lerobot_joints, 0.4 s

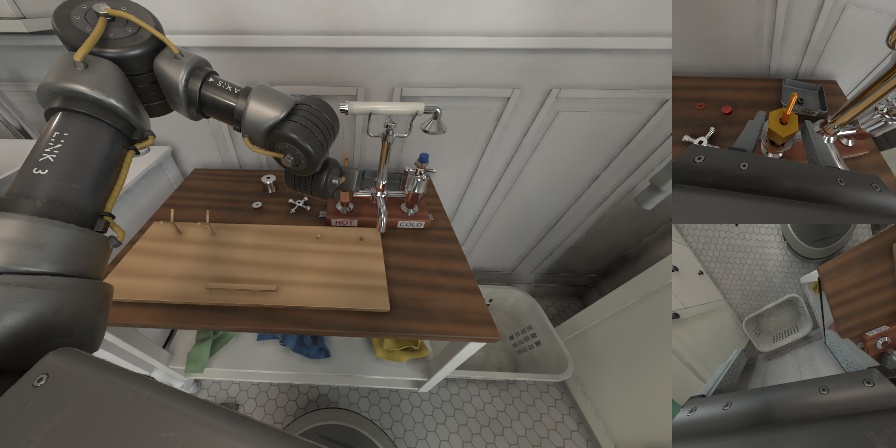R joints -27 146 43 97 -83 48 134, 472 -360 271, 0 0 -100, 0 100 0, 110. L joints 117 21 -112 121 -70 -43 4, 620 136 134, 85 -8 -53, -9 -100 1, 51. Torso joints 579. Base. Head 16 44. Camera 129 22 459, 69 20 -70, 28 -96 0
{"right_j1.pos": -26.8, "right_j2.pos": 146.5, "right_j3.pos": 43.5, "right_j4.pos": 96.7, "right_j5.pos": -83.3, "right_j6.pos": 47.7, "right_j7.pos": 134.4, "right_grip.pos": 100, "left_j1.pos": 116.9, "left_j2.pos": 21.2, "left_j3.pos": -112.4, "left_j4.pos": 121.1, "left_j5.pos": -70.1, "left_j6.pos": -42.8, "left_j7.pos": 4.4, "left_grip.pos": 46, "t1.pos": 579.1, "forward.pos": 0.0, "left.pos": 0.0, "turn_left.pos": 0.0, "pan.pos": 16.0, "tilt.pos": 44.2}

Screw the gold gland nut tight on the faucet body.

{"right_j1.pos": -26.8, "right_j2.pos": 146.3, "right_j3.pos": 43.4, "right_j4.pos": 96.7, "right_j5.pos": -83.3, "right_j6.pos": 47.6, "right_j7.pos": 134.4, "right_grip.pos": 100, "left_j1.pos": 118.4, "left_j2.pos": 17.8, "left_j3.pos": -114.5, "left_j4.pos": 120.2, "left_j5.pos": -73.1, "left_j6.pos": -41.5, "left_j7.pos": 10.7, "left_grip.pos": 19, "t1.pos": 579.3, "forward.pos": 0.1, "left.pos": 0.0, "turn_left.pos": 0.0, "pan.pos": 15.9, "tilt.pos": 44.2}
